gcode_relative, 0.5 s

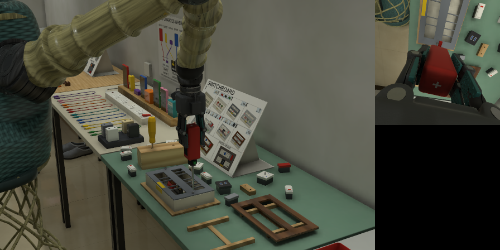R 518 -326 235, 1 0 -100, 95 -30 1, 42. Base. Camera -431 -1473 789, 60 73 -32, 77 -64 -2

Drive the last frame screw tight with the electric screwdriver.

G91 G1 X19.0 Y86.3 Z44.3 A0.0 B0.4 C-1.7 S30.8
